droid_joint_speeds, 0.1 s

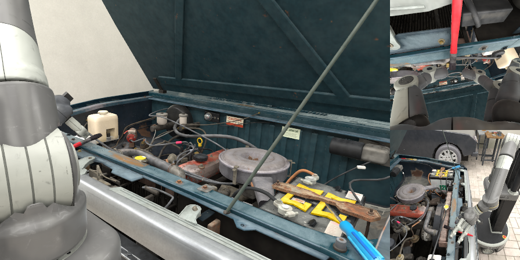R joints -79 29 -9 103 -70 46 19, 423 548 954, 68 13 -72, 3 98 20, 29, tips 0 -27 158, 30 123 159, 0 25 160, -30 124 157. Torso joints 680. Camera -61 -403 1228, 74 62 -25, 65 -76 4

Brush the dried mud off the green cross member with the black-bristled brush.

[0.03, 0.07, -0.01, -0.03, -0.01, -0.06, 0.04, 0.81, 0.000, 0.000, 0.000, 0.000, 0.000, 0.000, 0.000, 0.000, 0.000, 0.000, 0.000, 0.000, -0.001]
